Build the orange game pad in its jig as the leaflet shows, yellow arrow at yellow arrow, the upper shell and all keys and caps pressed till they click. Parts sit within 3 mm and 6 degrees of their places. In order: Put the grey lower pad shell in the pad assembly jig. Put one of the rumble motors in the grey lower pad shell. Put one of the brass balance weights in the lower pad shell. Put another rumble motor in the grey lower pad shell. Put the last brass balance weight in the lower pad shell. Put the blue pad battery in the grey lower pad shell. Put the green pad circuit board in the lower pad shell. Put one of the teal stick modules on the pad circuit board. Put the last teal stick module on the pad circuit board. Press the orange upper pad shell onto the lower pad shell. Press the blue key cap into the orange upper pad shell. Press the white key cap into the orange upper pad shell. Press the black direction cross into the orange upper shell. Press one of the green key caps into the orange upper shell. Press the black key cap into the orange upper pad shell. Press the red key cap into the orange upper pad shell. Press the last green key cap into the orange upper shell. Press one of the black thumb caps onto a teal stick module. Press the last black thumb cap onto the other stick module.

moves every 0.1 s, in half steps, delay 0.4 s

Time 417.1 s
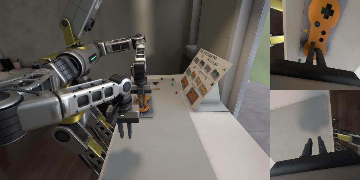C526 R484600354500600500401500510019e433537304 L502607420500600500600500490019e504531489

L501476504
L503470508
L507474521
L514486542e496486541
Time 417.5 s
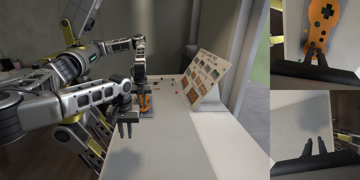C526 R484600354500600500401500510019e433537304 L502607420500600500600500490017e504531489

L524496569500500502525e492488568
L534500592
L538500606500500500500
L539500614
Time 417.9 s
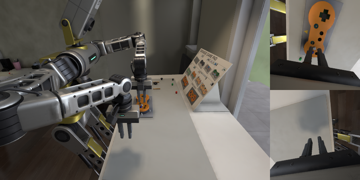C526 R484600354500600500401500510019e433537304 L503601422500600500600500490017e504528493

L541500615
L541500615
L541500613e451502582
L539500614e448502574
